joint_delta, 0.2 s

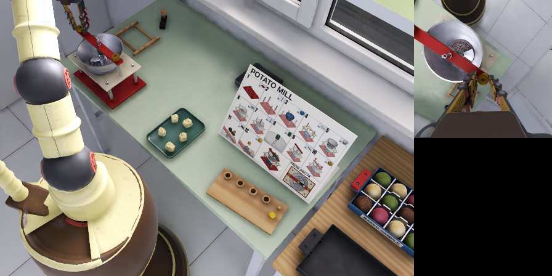R joints -30 30 22 68 0 61 -163, 632 353 234, -1 0 -100, -22 98 0, 31. Torso joints 184. Base. Camera -286 -476 1254, 50 18 -85, 33 -94 0

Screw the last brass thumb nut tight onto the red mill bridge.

R500496502504499494467489 B500500500
